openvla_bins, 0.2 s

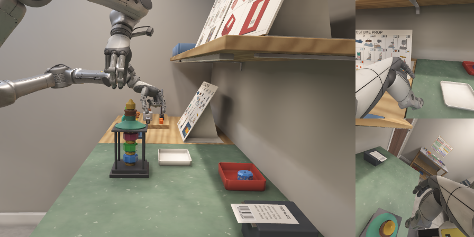R -170 -108 898, -4 98 18, -6 18 -98, 73, tips 11 6 134, 26 96 136, 7 96 135, -11 43 71. L -97 -38 1303, 24 92 -31, -87 6 -48, 40, tips 12 -12 134, 16 -89 135, 7 -47 80, -11 -43 71. Base. Camera 360, 3 -98 -18

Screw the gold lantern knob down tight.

114 132 106 129 112 124 195 128 128 128 128 128 128 128 128 128 128 128 128 128 128 128 128 128 128 98 128 128 128 128 128 128 128 128 128 128 128 128 128 128 128
